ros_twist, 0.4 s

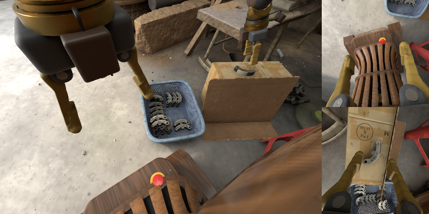R 372 -622 338, -21 -27 -94, -81 59 1, 53. L 294 -50 492, 0 0 -100, 0 -100 0, 100. Camera 145 -40 660, 50 -33 -80, -54 -84 1

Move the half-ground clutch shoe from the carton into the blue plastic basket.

right_twist: {linear: {x: -0.013, y: -0.012, z: -0.105}, angular: {x: 0.00, y: 0.00, z: 0.00}}
right_gripper: {position: 0.053}
left_twist: {linear: {x: 0.000, y: 0.000, z: 0.000}, angular: {x: 0.00, y: 0.00, z: 0.00}}
left_gripper: {position: 0.100}
